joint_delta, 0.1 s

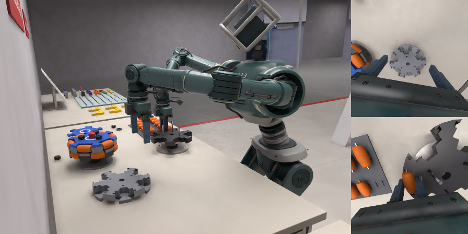R joints -61 138 50 115 103 -65 47, 409 -191 62, 0 0 -100, -27 96 0, 28. L joints 104 34 -95 78 -79 94 -120, 542 189 174, 1 -1 -100, -27 96 -1, 110. Torso joints 358. Base. Camera 587 1139 480, -17 -95 -26, -98 19 -4

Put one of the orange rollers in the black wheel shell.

R500500500500500500500514 B500500500
